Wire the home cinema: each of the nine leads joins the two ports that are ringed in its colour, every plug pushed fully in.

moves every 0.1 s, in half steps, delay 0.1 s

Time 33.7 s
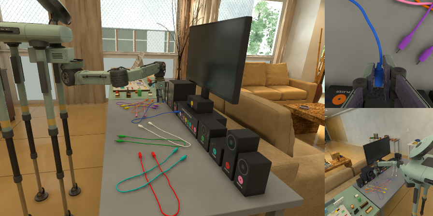C518 R497602609505600501472501596013e443550536

R470498621503502500500e528496585
R469498619e524498586
R469500619500502500500e519498594
R469500617e514500597
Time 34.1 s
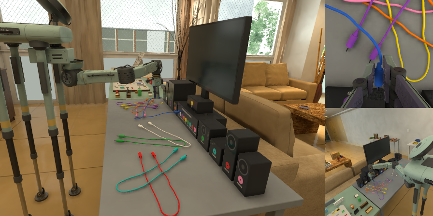C518 R490602635505600501474500596013e448549556

R471500618502502499500e508498599
R479504613502502499500e502500597
R490510600502502499500e497502593
R512524570
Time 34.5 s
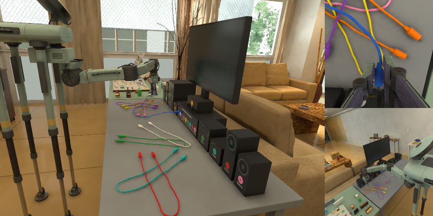C518 R485602660505600501475500597013e449549578

R532530539
R540526516
R535516508
R519506503
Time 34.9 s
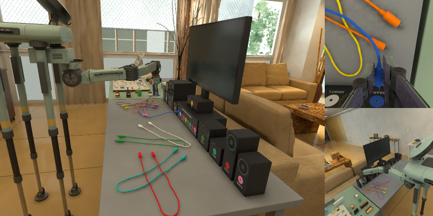C518 R490607668505600501476500597013e448552585

hold
hold
hold
R510500500
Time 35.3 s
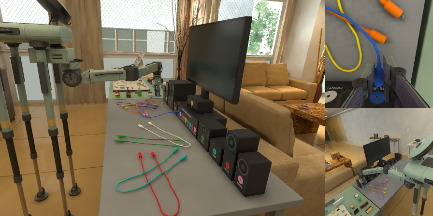C518 R492608668505600502475500597013e448552587

R518500502500502500500
R519500503
R515500504
R517500503
